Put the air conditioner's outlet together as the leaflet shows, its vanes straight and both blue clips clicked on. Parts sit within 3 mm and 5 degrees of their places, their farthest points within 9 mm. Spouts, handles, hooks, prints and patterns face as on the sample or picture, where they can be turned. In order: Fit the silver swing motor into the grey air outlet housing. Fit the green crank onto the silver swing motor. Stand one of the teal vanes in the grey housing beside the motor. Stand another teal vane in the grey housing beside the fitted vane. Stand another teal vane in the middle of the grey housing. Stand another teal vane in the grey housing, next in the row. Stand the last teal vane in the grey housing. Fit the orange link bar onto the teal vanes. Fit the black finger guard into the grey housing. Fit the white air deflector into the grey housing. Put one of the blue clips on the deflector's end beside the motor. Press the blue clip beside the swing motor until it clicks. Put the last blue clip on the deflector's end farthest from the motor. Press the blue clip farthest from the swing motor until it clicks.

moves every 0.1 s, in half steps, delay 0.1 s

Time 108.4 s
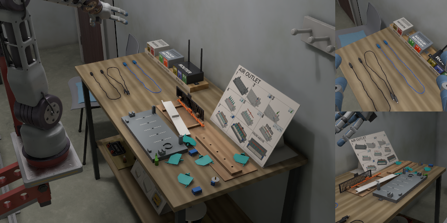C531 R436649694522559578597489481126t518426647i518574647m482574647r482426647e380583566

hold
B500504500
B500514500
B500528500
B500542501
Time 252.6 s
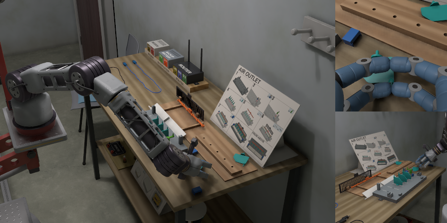C531 R525737546544563564582500443000t519493630i518506630m482507631r482493631e435651559

R500508500
hold
hold
hold
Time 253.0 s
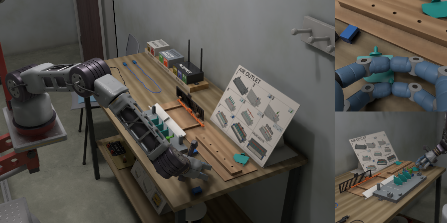C531 R525738546544563564582500443000t519493630i518506630m482507631r482493631e435652559

Rt500498500i500501499m500500499r500500499
Rt500494500i500506500m500505500r500495500
Rt500491501i500510500m500508500r500492500
hold
Rt500496500m500505500r500495500
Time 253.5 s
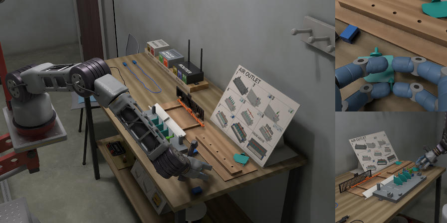C531 R525738546544563564582500443007t519488630i518510630m482511630r482489630e435652559

hold
hold
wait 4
R500488500
R500474500t500501500i500499500m500499500
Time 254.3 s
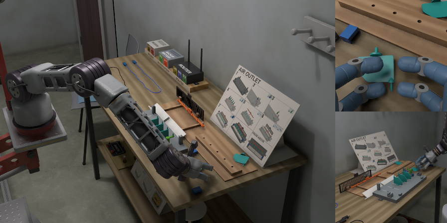C531 R525738546544563564582500443016t519484630i518516630m482516630r482485630e435652559

R503462499r500501500
R503462499
R503472499497500501500
hold
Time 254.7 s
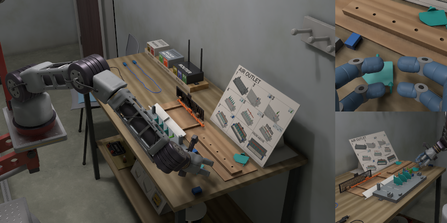C531 R525732546544563564582500443015t519485630i518515630m482515630r482485630e434648560

hold
hold
hold
R497510501
R497522503
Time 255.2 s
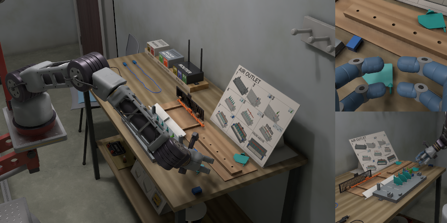C531 R525730546544564563582500443014t519485630i518515630m482515630r482485630e434647560

R497536503
R499540502500502500500
R499532502
R500516500
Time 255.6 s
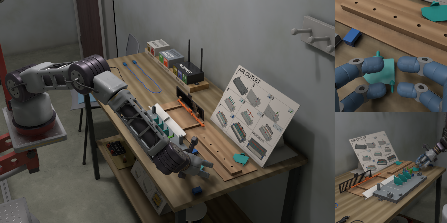C531 R525737546544564563582500443014t519485630i518515630m482515630r482485630e435650560

R500506500
hold
Rm500501501r500500501
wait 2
Rt500503500i500497500m500497500r500503500
Rt500505500i500496500m500496500r500505500
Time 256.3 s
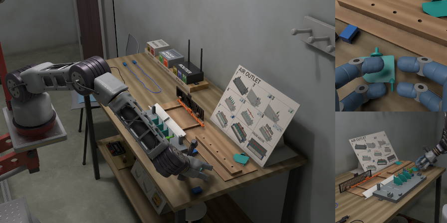C531 R525738546544564563582500442014t519485630i518515630m482514630r482485630e435651559

Ri500495500m500495500
R500502500t500504500i500495500m500496500r500504500
Rt500503500i500495500m500496500r500504500
Rt500503500i500495500m500496500r500504500
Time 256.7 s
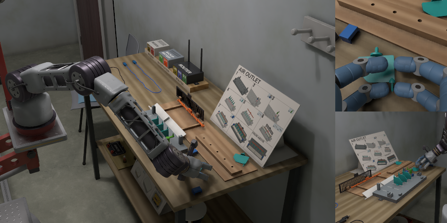C531 R525738546544564563582500442005t519490630i518511630m482510630r482490630e435651559

Rt500504500i500495500m500496500r500504500
Rt500504500m500496500r500504500
Rt500499500i500499500m500499500r500501500
Rt500500499i500497498m500498499r500502499
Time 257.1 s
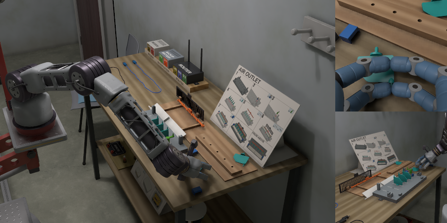C531 R525738546544564563582500442000t519493631i518506631m482507631r482493631e435651559

Rt500500498m500498498r500502498
Rt500502498i500496497m500496497r500504497
Ri500497498m500496498r500504498
Rt500501500i500498499m500498499r500502499
Ri500499499
hold
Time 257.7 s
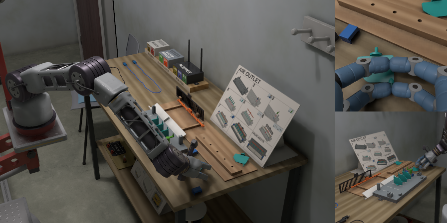C531 R525738546544564563582500442000t519492630i518505630m482508630r482493630e435651559

R500500500t500501499
R500496500
R500484500i500498499
R500474500
R500472500
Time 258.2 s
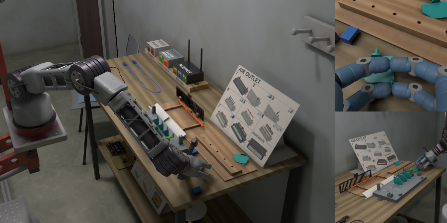C531 R525736546544564563582500442000t519492630i518506630m482508630r482493630e435650560

R500478500
R500486500
hold
hold
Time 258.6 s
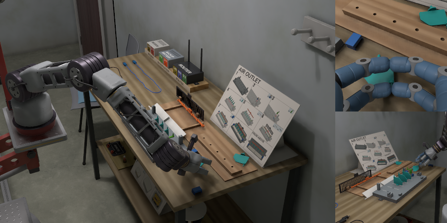C531 R525733546544564563582500442000t519492630i518506630m482508630r482493630e434647560

hold
R500506500
R500512500
R500520500
R500524500
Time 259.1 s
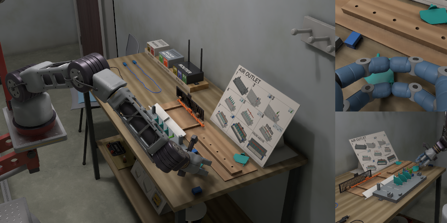C531 R525734546544564563582500442000t519492630i518506630m482508630r482493630e434648560

R499524502
R500516500
R500508500
hold
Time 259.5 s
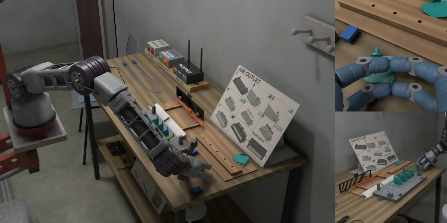C531 R525738546544564563582500442000t519492630i518506630m482508630r482493630e435650560

hold
hold
Rt500499500i500501500m500500499r500500499
Rt500495500i500506500m500505500r500495500
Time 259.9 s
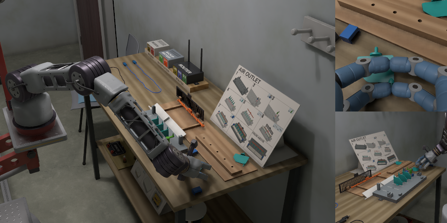C531 R525738546544564563582500442000t519492630i518506630m482508630r482493630e435650559

Rt500492502i500510501m500508501r500492501
Rt500493501m500508501r500492501
hold
Rr500497500
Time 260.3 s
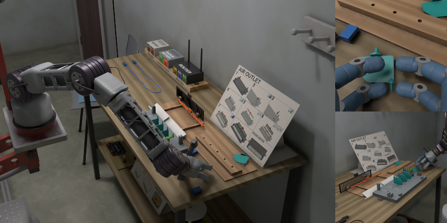C531 R525738546544564563582500442014t519485631i518514631m482514630r482486630e435650559

Rm500502500r500498500
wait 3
Rm500499500
hold
hold
R502488501r500501500
R502474501t500501499
R501462498
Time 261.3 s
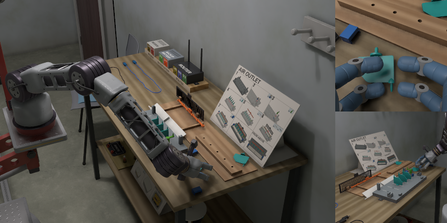C531 R525738546544564563582500442016t519484631i518516631m482516630r482484630e435650560

R501462498t500501500i500499500
R501474498
R500488500500498500500
hold
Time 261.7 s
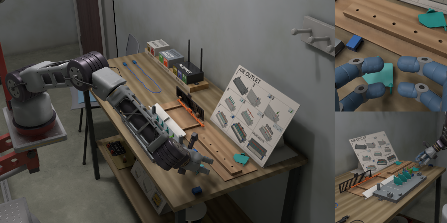C531 R525731546544564563582500442014t519485631i518515631m482516630r482485630e434647561

hold
hold
R500510500500502500500
R500522500
R499536502500502500500
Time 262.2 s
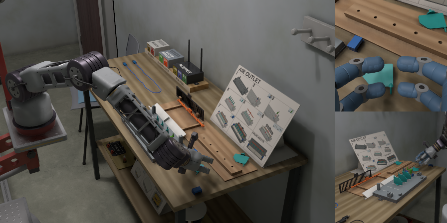C531 R525731546544564563582500443014t519485631i518515631m482516630r482485630e434647560

R499540502500502500500
R499532502
R500518500
hold
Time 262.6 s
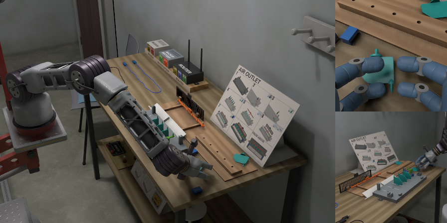C531 R525738546545564563581500442014t519485631i518515631m482516630r482485630e435650560

hold
Rt500503500i500496500m500497501r500503501
Rt500505500i500495500m500496501r500505501
Ri500495500
Rt500504500i500495500m500495500r500505500
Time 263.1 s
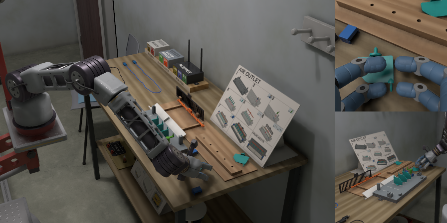C531 R525738546545564562581500442007t519488631i518511631m482513631r482487631e435650560

Rt500503500i500495500m500495500r500505500
Rt500504500i500495500m500495500r500505500
Rt500504500i500496500m500495500r500505500
Rt500504500m500495500r500505500
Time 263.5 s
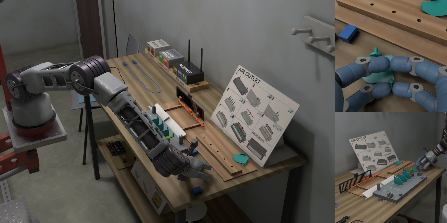C531 R525738546545564562581500442000t519492631i518506631m482508630r482492630e435650560

Rt500501499i500496498m500497499r500503499
R500502500t500501498i500496497m500497498r500503498
R499500502
R499492502
R500478500
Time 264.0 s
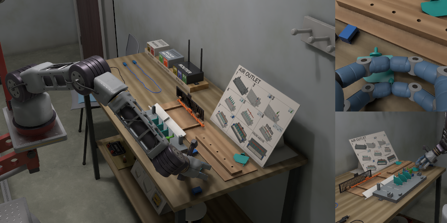C531 R525738546545564562581500442000t519493631i518505631m482508631r482493631e435650560

R501470498
R501474498
R500484500
hold
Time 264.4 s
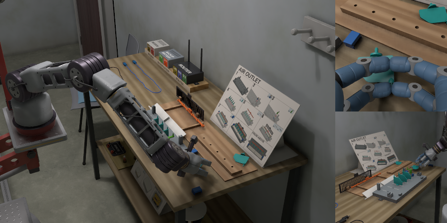C531 R525734546545564562581500442000t519493630i518505631m482508631r482493631e434647560

hold
hold
R500486504t500501499
R497470512
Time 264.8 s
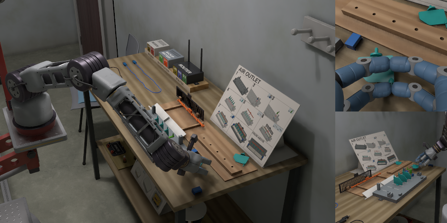C531 R525733546545564562581500442000t519493630i518505631m482508631r482493631e434647560

R490448537500496500500
R483440565501492503500
R476438590494488513500t500501499
R464446602485484524500
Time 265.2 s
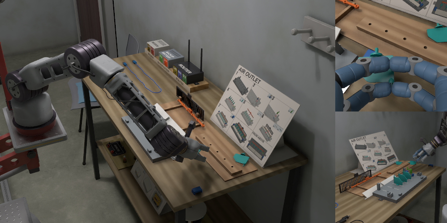C531 R522722555542564564583501444000t519492630i518505630m482508631r482493631e432638565

R454454611475480533500
R445460611469478537500
R438466608462476538500
R431470603455476537500
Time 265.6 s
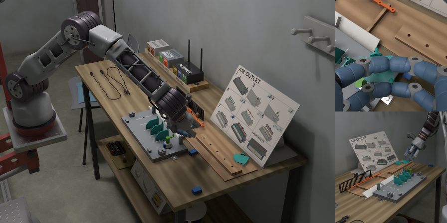C531 R512714577518582554589510455000t519492630i518505630m482507631r482493631e429620582

R426476595450476535500
R424480585444476533500
R427486573441476527500
R434490563439476519500
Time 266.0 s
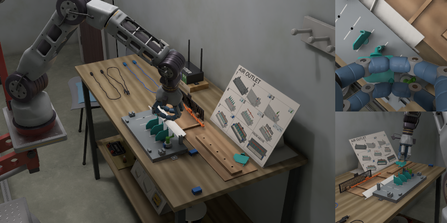C531 R496710594492597522592516464000t519492630i518505630m482507631r482493631e422606602

R440494553440472513500
R449498548440470509500
R459502545440468502500
R466506544442464499500
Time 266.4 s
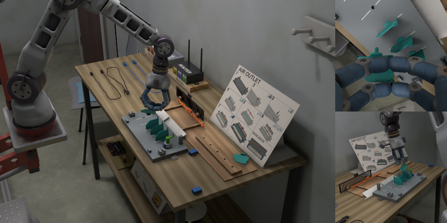C531 R484709603485596478597510477000t519492630i518505630m482507631r482493631e414598619

R476510544446460494500
R486514548450456489500
R493522556455452487500
R497530562462450488500
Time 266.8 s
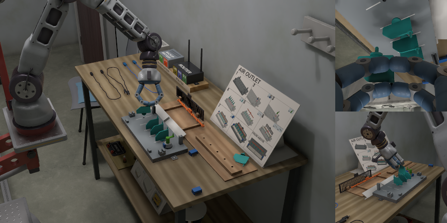C531 R479711612502582443600500503000t519492630i518505630m482507631r482493631e410596632

R501544568471454492500
R503554569481462498500
R505552550489476504500
R502540525495490507500
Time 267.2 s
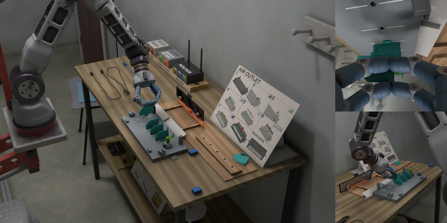C531 R480720625524570432595499532000t519492630i518505630m482507631r482493631e412599645

R501522507
hold
R500500500500500500500
hold
hold
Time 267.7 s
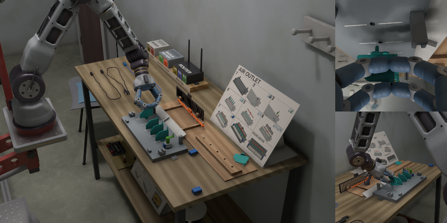C531 R480724627524569432594502534000t519492630i518505630m482507631r482493631e416603648

R501500498496500498500
R503504499493498497500
R503510499488498497500
R503512497485498495500
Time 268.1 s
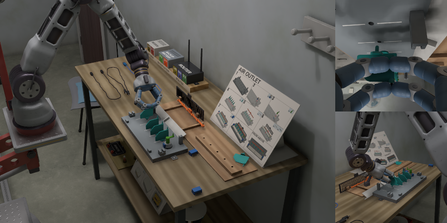C531 R481724627525567430594502535000t519492630i518505630m482507631r482493631e417603649

R504514500485498495500
R503512499486498496500
R502512501
R500512500
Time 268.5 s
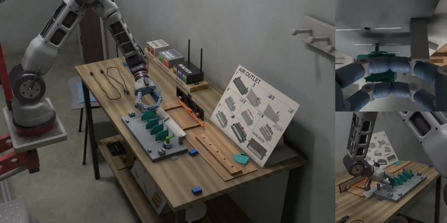C531 R481727626527559424593503536000t519492630i518505630m482507631r482493631e421608653

R500514500
R500514500
R500510500
R500508500
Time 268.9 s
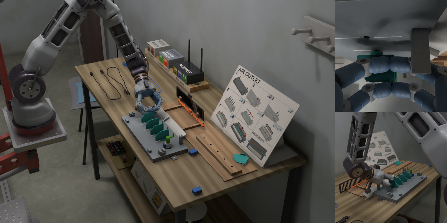C531 R481729626527559424593503536000t519492630i518505630m482507631r482493631e423610654

hold
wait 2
Ri500498498
Rt500499500i500501499m500500499r500500499
Rt500494500i500507500m500505499r500495499
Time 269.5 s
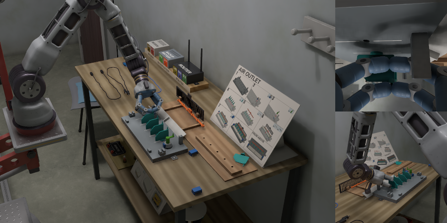C531 R481730626527559424593503536000t519492630i518505630m482507631r482493631e423610655

Rt500492501i500511501m500508500r500492500
Ri500510501r500492501
Ri500506501m500505501
Rt500499500i500502500
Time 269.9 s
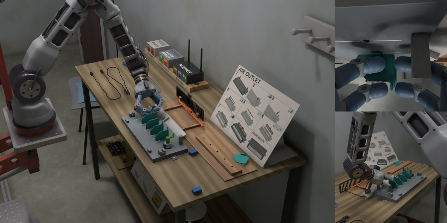C531 R481730626527559424593503536013t519485631i518514631m482514630r482487630e423610655

Rr500499500
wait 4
R500494500
R500486500
R500472500
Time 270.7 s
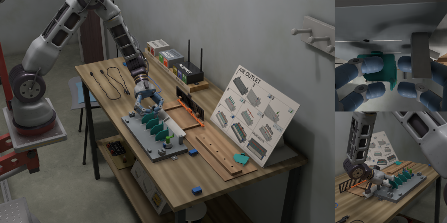C531 R481730626527559424593503536016t519484631i518516631m482515631r482484631e423610655

R500460500t500501500r500501500
R501450498501502498500i500499500m500499500
R507448494504506495500t500501500
R528458480513522484500
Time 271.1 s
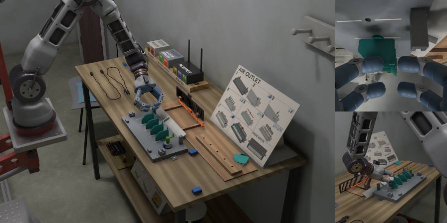C531 R481722626527559424593502535015t519485631i518516631m482515631r482485631e418606652

R551470463525540472500
R569484451533550464500
R574488445536550461500
R580496441535550460500
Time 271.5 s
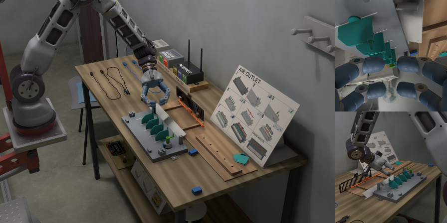C531 R490716620520566428598483512014t519485631i518515631m482515631r482485631e418603645

R581498439534550462500
R583502438534550462500
R584500436534550462500
R585504434534550462500
